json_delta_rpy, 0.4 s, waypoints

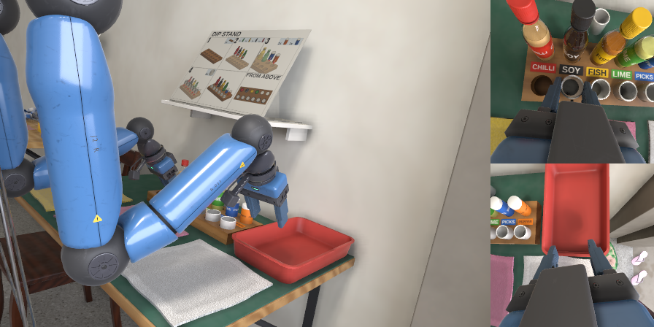R 500 -268 135, 56 10 -82, 17 -98 0, 59. L 555 145 67, 59 -6 -80, -10 -100 1, 42. Base. Camera -108 -700 384, 74 64 -19, 67 -73 15

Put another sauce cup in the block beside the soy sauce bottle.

{"right": {"position": {"x": 0.3, "y": 0.1, "z": 0.3}}, "left": {"position": {"x": 0.5, "y": 0.1, "z": -3.2}, "grip": 0.36}, "base": {"forward": -0.6, "left": 0.0, "turn_left": 0.0}}
